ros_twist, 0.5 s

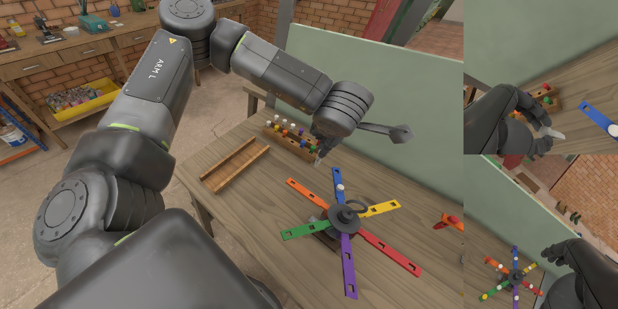R 416 -287 510, 0 0 -100, 100 0 0, 96, tips 15 -12 123, 21 106 124, 4 106 125, -13 107 122, -28 104 102. L 477 126 203, 0 0 -100, -96 -27 0, 10, tips 15 -33 124, 24 -57 126, 6 -59 125, -10 -42 57, -22 -42 51. Base. Head 45 48. Camera 58 55 589, 45 47 -75, 71 -71 -2

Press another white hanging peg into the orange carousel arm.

right_twist: {linear: {x: -0.001, y: -0.002, z: 0.000}, angular: {x: 0.00, y: 0.00, z: 0.00}}
right_gripper: {position: 0.096}
right_thumb: {thumb_x: 0.000, thumb_y: 0.000, thumb_z: 0.000}
right_index: {index_x: 0.000, index_y: 0.000, index_z: 0.000}
right_middle: {middle_x: 0.000, middle_y: 0.000, middle_z: 0.000}
right_ring: {ring_x: 0.000, ring_y: 0.000, ring_z: 0.000}
right_little: {little_x: 0.000, little_y: 0.000, little_z: 0.000}
left_twist: {linear: {x: -0.144, y: -0.076, z: -0.011}, angular: {x: 0.00, y: 0.00, z: 0.00}}
left_gripper: {position: 0.000}
left_thumb: {thumb_x: 0.000, thumb_y: 0.000, thumb_z: 0.000}
left_index: {index_x: 0.000, index_y: 0.000, index_z: 0.000}
left_middle: {middle_x: 0.000, middle_y: 0.000, middle_z: 0.000}
left_ring: {ring_x: 0.001, ring_y: -0.002, ring_z: -0.002}
left_little: {little_x: 0.000, little_y: 0.000, little_z: 0.000}
cmd_vel: {linear: {x: 0.000, y: 0.000}, angular: {z: 0.000}}
head: {pan: 0.00, tilt: 0.00}
